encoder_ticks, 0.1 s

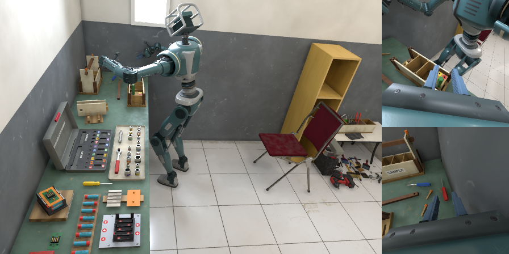R joints 23 42 -18 111 -138 60 3, 567 -247 179, 77 28 -57, 41 -90 10, 31. L joints 89 75 -92 101 149 -95 -95, 330 259 277, -47 -73 -50, -84 54 0, 31. Torso joints 419. Base. Camera -745 1898 1143, 26 -79 -56, -92 -39 11
2306,2529,1841,3314,474,2727,2084,31,3064,2902,1007,3197,3743,969,964,31,419,0,0,2048

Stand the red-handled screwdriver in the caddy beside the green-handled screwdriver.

2418,2460,1748,3171,468,2794,2044,31,3064,2901,1007,3197,3743,969,963,31,419,0,0,2048
